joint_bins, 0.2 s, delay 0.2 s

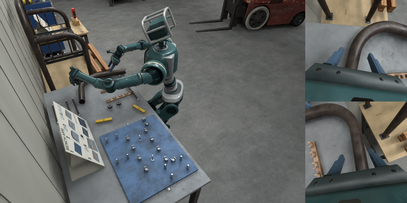R joints 61 39 -62 115 -129 78 38, 511 -94 90, 52 28 -81, 48 -88 0, 74. L joints 79 25 -66 45 -87 72 -47, 681 173 91, 26 -48 -84, -88 -48 0, 74. Torso joints 363. Base. Camera -176 1398 1100, 14 -73 -67, -98 -18 -1

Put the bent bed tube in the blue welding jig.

128 128 128 128 128 128 128 171 128 128 128 128 128 128 128 171 128 128 128 128
